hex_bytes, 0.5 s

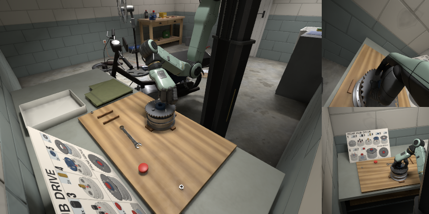R 23 410 637, 1 100 -3, 52 -4 -85, 10, tips 22 36 129, 24 78 131, 8 52 89, -13 48 79. Base. Camera 534, -1 56 83, 100 2 0

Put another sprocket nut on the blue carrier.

5C9C647C1814804967E8A800800800800800800800800800800800800800800800
